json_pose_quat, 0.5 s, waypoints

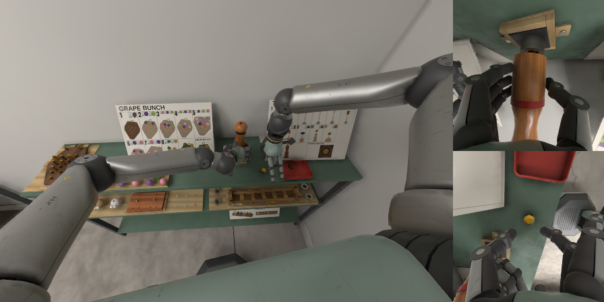R 503 -278 79, 0 0 -100, -100 -8 0, 40, tips 0 -30 145, 23 97 134, 0 28 146, -23 102 129. L 596 -170 91, 71 -43 -55, 52 86 -1, 52, tips 0 36 145, 23 -32 146, 0 -34 146, -23 -30 147. Base. Camera 132 -17 635, 64 -13 -76, -19 -98 0
{"right": {"position": [0.503, -0.278, 0.079], "rotation": [0.001, 0.733, -0.680, 0.000], "gripper": 0.040, "thumb": [0.000, -0.030, 0.145], "index": [0.023, 0.097, 0.134], "middle": [0.000, 0.028, 0.146], "ring": [-0.023, 0.102, 0.129]}, "left": {"position": [0.596, -0.170, 0.091], "rotation": [0.455, 0.234, 0.849, -0.130], "gripper": 0.052, "thumb": [0.000, 0.036, 0.145], "index": [0.023, -0.032, 0.146], "middle": [0.000, -0.034, 0.146], "ring": [-0.023, -0.030, 0.147]}, "base": [0.000, 0.000, 0.000]}

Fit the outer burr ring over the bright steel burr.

{"right": {"thumb": [0.000, -0.029, 0.144], "index": [0.023, 0.102, 0.129], "ring": [-0.023, 0.103, 0.130]}, "left": {"position": [0.595, -0.171, 0.064], "rotation": [0.456, 0.234, 0.849, -0.130], "gripper": 0.037, "thumb": [0.000, 0.008, 0.137], "index": [0.023, -0.017, 0.143], "middle": [0.000, -0.017, 0.141], "ring": [-0.023, -0.017, 0.143]}}
